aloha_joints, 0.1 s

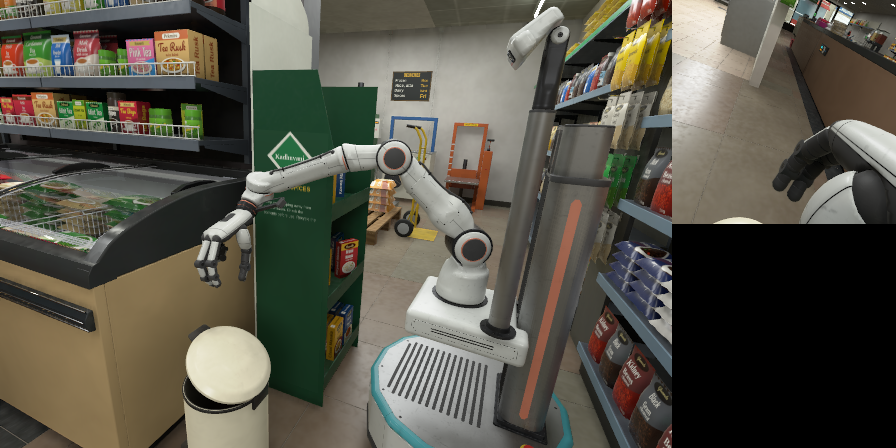R joints -23 39 72 -110 -69 125, 626 437 677, -17 18 -97, 23 96 14, 64, tips 21 24 176, 34 109 178, 9 109 178, -14 57 94, -30 56 85. Torso joints 181. Camera -14 1073 1093, 43 -86 -28, -89 -46 5
[-0.406, 0.684, 1.257, -1.921, -1.201, 2.179, 0.47, 0.021, 0.024, 0.176, 0.034, 0.109, 0.178, 0.009, 0.109, 0.178, -0.014, 0.057, 0.094, -0.030, 0.056, 0.085, 0.181]

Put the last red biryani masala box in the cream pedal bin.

[-0.414, 0.498, 1.494, -1.947, -1.117, 2.125, 0.47, 0.022, 0.024, 0.176, 0.034, 0.109, 0.178, 0.009, 0.110, 0.177, -0.014, 0.057, 0.094, -0.030, 0.056, 0.085, 0.181]
